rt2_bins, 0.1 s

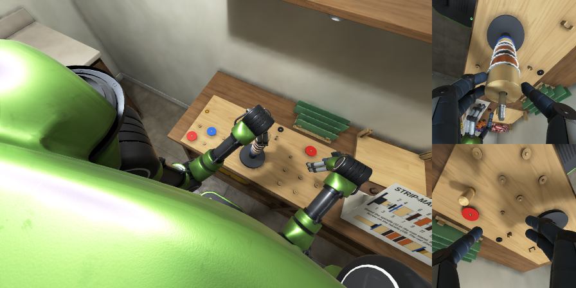R 504 -270 202, 19 24 -95, -77 64 0, 67, tips 0 -43 145, 12 41 147, -12 41 147. L 466 4 281, 11 -31 -95, 94 34 0, 50, tips 0 34 145, 12 -33 147, -12 -34 147. Base. Camera 84 29 911, 35 20 -91, 50 -87 0

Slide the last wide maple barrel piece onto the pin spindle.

0 128 128 128 128 128 128 119 128 128 128 128 128 128 128 128 128 125 136 128 128 128 128 134 128 130 128 128 126 128 128 126 128 128 128 128
